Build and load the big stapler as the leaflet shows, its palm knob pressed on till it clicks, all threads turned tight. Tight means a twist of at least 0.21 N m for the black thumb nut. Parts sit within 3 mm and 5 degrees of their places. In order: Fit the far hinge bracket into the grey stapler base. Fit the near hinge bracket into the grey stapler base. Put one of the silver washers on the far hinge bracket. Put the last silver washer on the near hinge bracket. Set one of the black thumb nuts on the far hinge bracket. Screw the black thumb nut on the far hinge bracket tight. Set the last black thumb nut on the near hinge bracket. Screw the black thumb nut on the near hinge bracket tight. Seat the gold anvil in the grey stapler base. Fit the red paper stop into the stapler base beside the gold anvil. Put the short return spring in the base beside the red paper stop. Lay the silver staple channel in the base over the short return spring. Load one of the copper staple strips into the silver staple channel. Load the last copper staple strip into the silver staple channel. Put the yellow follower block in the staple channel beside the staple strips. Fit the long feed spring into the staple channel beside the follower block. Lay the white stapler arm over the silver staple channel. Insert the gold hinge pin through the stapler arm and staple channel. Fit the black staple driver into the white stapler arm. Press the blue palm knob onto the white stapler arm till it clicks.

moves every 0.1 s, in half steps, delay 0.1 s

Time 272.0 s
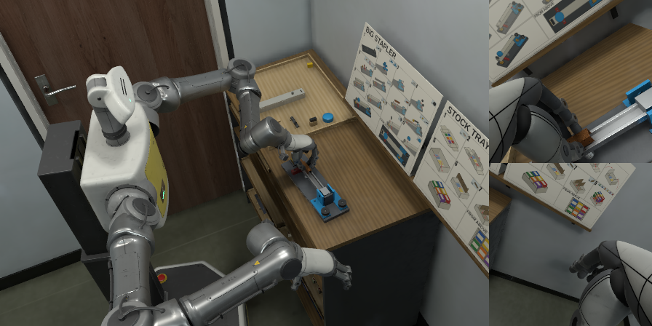C548 R503802413500600500600500509104t509490633i525612635m507613635r489613631e408749358 L503845548505600498411504455009t516462634i525438635m506437635r489454560e451802623

Lt499491497
Lt499491497
Lt499491497
L498500502t499491497
L498500502500498500500t499491497
L499502504t499491497
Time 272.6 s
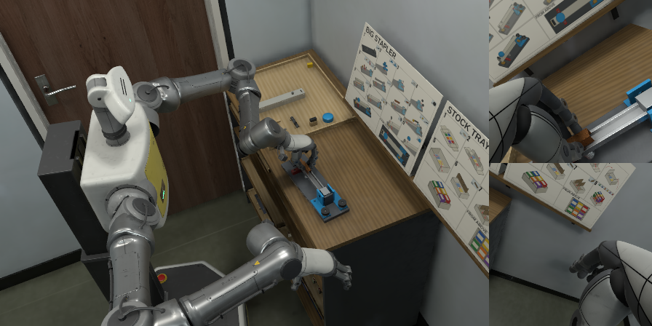C548 R503802413500600500600500509104t509490633i525612635m507613635r489613631e408749358 L503845548506600499411505455009t516462633i525438635m506437635r489454560e451802622

L499502504t499491497
L499504504t499491498m500504498
L501502504t499491498
L501504504t499491497
L498504502t499491497
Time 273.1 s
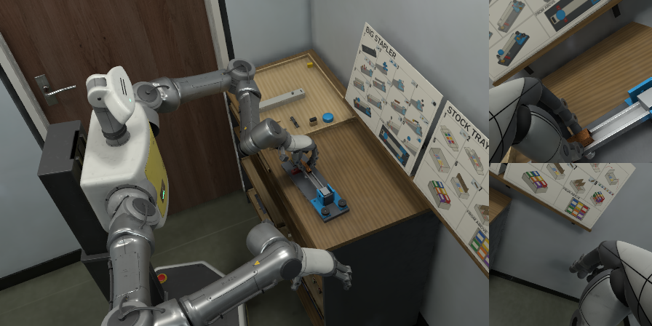C548 R503802413500600500600500509104t509490633i525612635m507613635r489613631e408749358 L504846549506600499411504455009t516463634i525438635m507437635r489454560e450802623

L496504501t499491497
L496504499t499491497
L496502501t499491497
L496500503t499491497m500503499
L497498505t499491498
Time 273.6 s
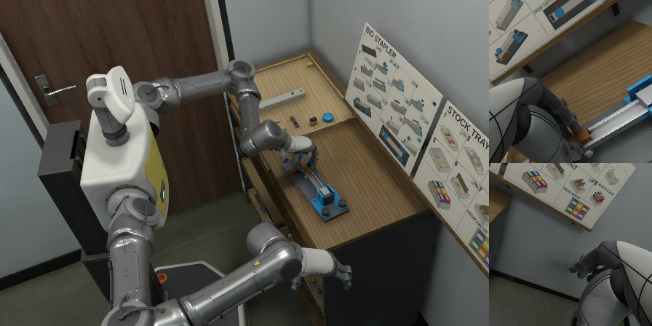C548 R503802413500600500600500509104t509490633i525612635m507613635r489613631e408749358 L503847549506600499411505455009t516463634i525438635m507437635r489454560e450803623

Lt499491498
Lt499491497m500504498
Lt499490497i500506498
Lt499490497
Lt499495499i499503499m500502499
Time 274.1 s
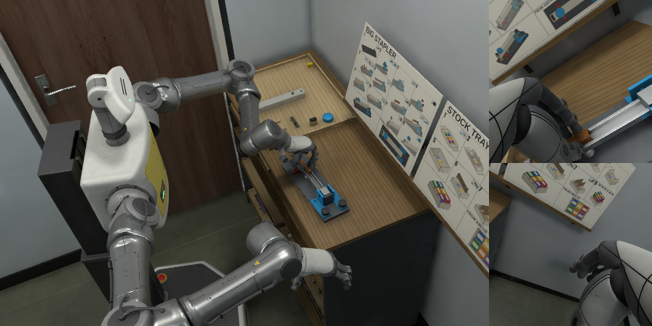C548 R503802413500600500600500509104t509490633i525612635m507613635r489613631e408749358 L503847549506600499411505455009t516463634i526438635m507437635r489454560e450803623

Lt500500501i499500500m499500500
Lt500501500i499499500m500499500
Li500499500m500499500
Lt500500499i500499500m500499500
Lt500501500i500498500m500498500
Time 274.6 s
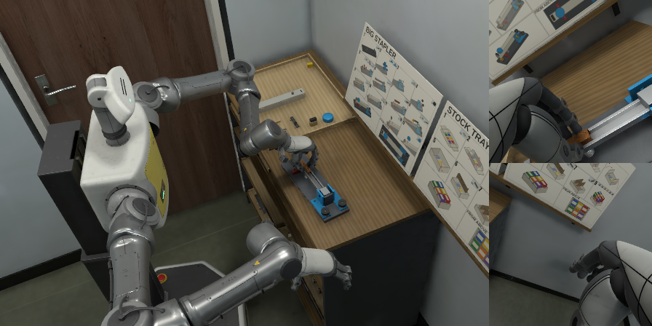C548 R503802413500600500600500509104t509490633i525612635m507613635r489613631e408749358 L503847549506600499411505455012t516464634i525437635m507435635r489454560e450803623

Lt499504500i500496500m500496500
Li500495500r500501501
Li500496500m500497500r500502505
Lr500503507
Li500499500r500502507
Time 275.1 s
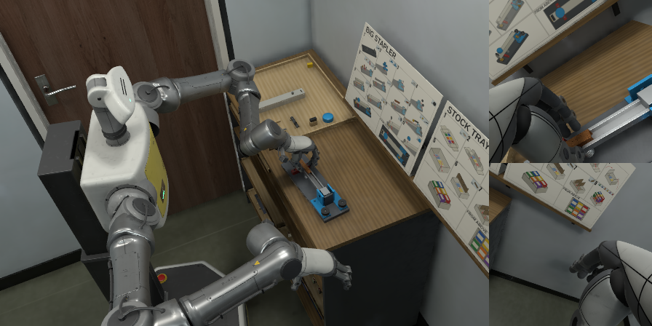C548 R503802413500600500600500509104t509490633i525612635m507613635r489613631e408749358 L503847549506600499411505455021t515468634i525431635m507431635r489456565e450803623

Lr500500506
L498492502
L498480502r500500502
L498468500
L496460501e508474501
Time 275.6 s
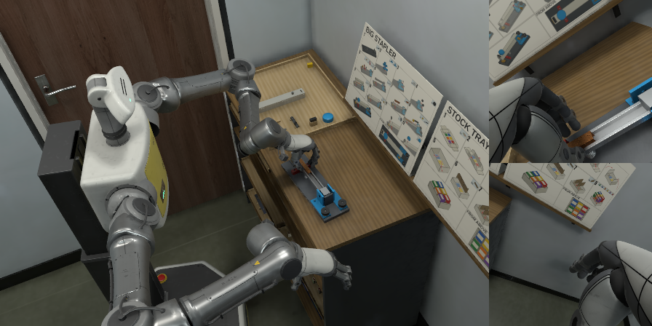C548 R503802413500600500600500509104t509490633i525612635m507613635r489613631e408749358 L503844549506600499411505455021t515468634i525431635m507431635r489457571e450801623

L496468503
L498482502
hold
hold
hold
Lt500501501i500498501
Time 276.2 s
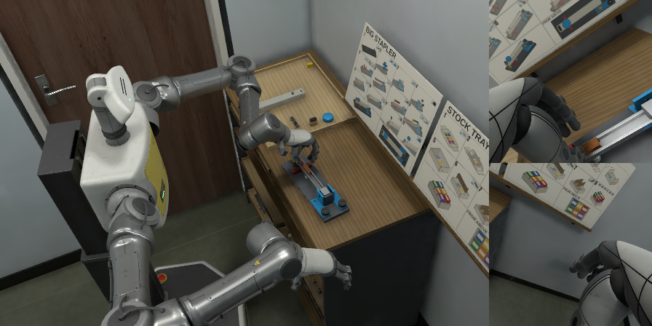C548 R503802413500600500600500509104t509490633i525612635m507613635r489613631e408749358 L503840549506600499411505455022t515468634i525431635m507431635r489457571e451798623

Lt498510502i499487503m499507496
Lt496524502i497472502m499520476
Lt495534499i494466499m500521458
Lt495531497i494472496m502512456
Li494485496m501503475
Lm500501491
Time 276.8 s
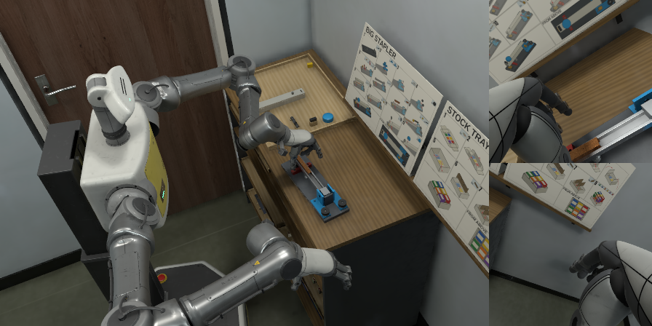C548 R503802413500600500600500509104t509490633i525612635m507613635r489613631e408749358 L503840549506600499411505455067t509506634i519390635m507453587r489457571e451798623

Lm500500496
hold
L499496514500498500500t501494501i500504501
L500490536498492500500t502491501i500507501
L501488565498486498500t502489500i500509500
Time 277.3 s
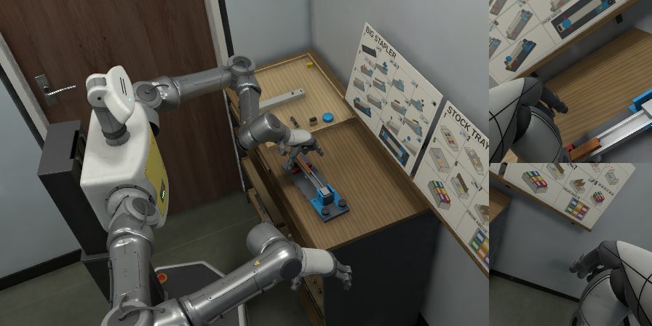C548 R503802413500600500600500509104t509490633i525612635m507613635r489613631e408749358 L504839551506600499411504454066t509506634i517394636m507453581r489457571e450798625

L502494593496480499500t502490500i500505499
L503498609496476499500t502490500i500503498e444484563
L504500613496476499500t502490500i500504499e442478561
L506498613495476497500t502489500i500507500e441480555
L504498613497474496500t502489500i500510500e440482551
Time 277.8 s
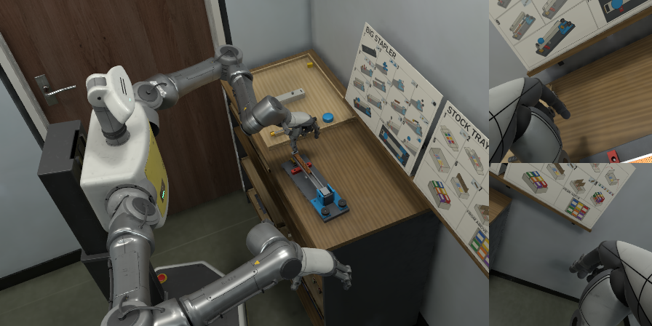C548 R503802413500600500600500509104t509490633i525612635m507613635r489613631e408749358 L505838575507600496421503438044t512490634i517404635m507453581r489457571e436794640

L504498613497474496500t502490500i500511500e443480545
L504500613497474496500t502491500i500511500e444480540
L504500615497476496500t501493500i499510500e449480534
L504500613497476496500t501494500i500511500e449482532
L506498611497476496500t501494500i500506500e456478526
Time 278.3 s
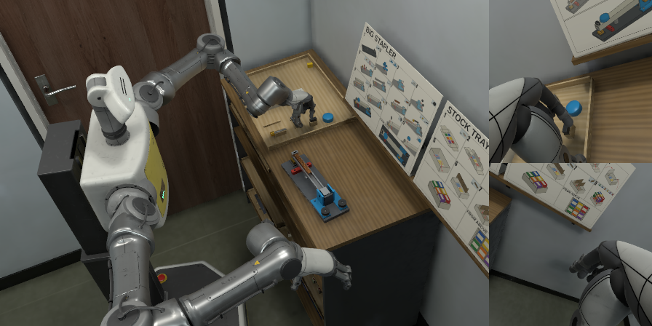C548 R503802413500600500600500509104t509490633i525612635m507613635r489613631e408749358 L507838604511599495437503422022t514475634i516421636m507453581r489457571e421788651

L506498611497474496500t500499500i500506500
L504498611497474496500t501498500i500504500
L504498611497474496500i500504499m500499499
L504498613497474496500t501493499i501508498m500500497r500500498
L504498611499476494500t500499500i499500500m500499500r500500501
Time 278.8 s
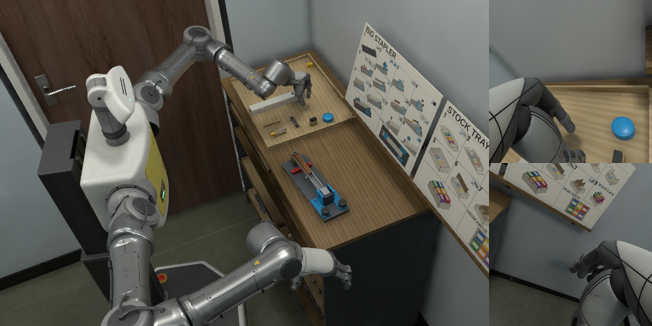C548 R503802413500600500600500509104t509490633i525612635m507613635r489613631e408749358 L509838632514599494456501410013t515471634i517429635m507453580r489457571e411784656

L504498611499476494500t500499500i500501500m500500501r500500501e483490507
L503500609499476494500t499502501i499497501e487492504
Re506506499 L504498611499474496500e496494503
L504500611499474496500e502500500
L505500609499474494500e510504498
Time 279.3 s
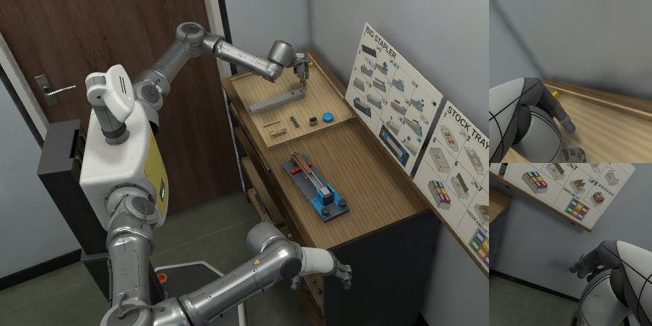C548 R503802413500600500600500509104t509490633i525612635m507613635r489613631e408750358 L511838661519598496477500403013t515470634i516429636m507453580r489457571e408782657

L505498609501476494500
L505500609501476494500
L505504607501474496500
L504516601501474496500
L505532595501476496500
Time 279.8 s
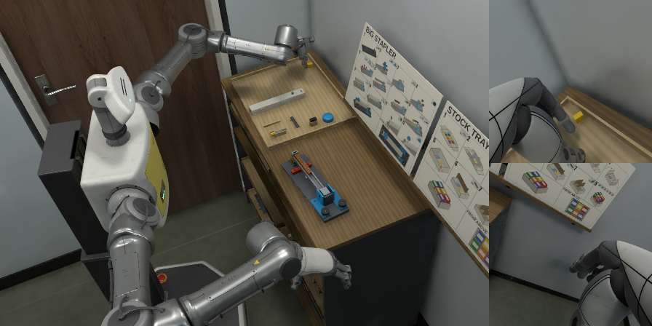C548 R503802413500600500600500509104t509490633i525612635m507613635r489613631e408750358 L513839689523597499499499400013t515470635i516429636m507453580r489457571e412785656

L503544571501482496500
L501546540503488495500
L501534514504494497500
L498516502e513506494
hold
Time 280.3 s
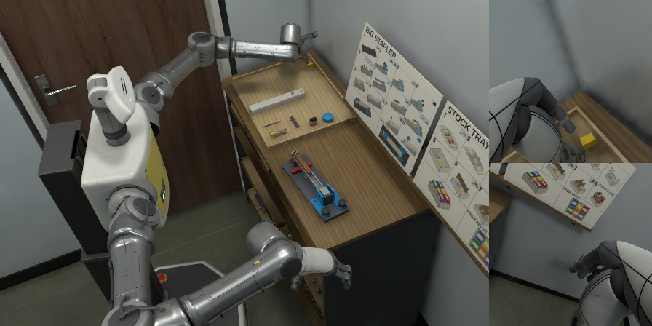C548 R503802413500600500600500509104t509490633i525612635m507613635r489613631e408750358 L514849703526597502511499401013t515470635i516429636m507453580r489457571e417790653

hold
L499500496
hold
hold
L499498496
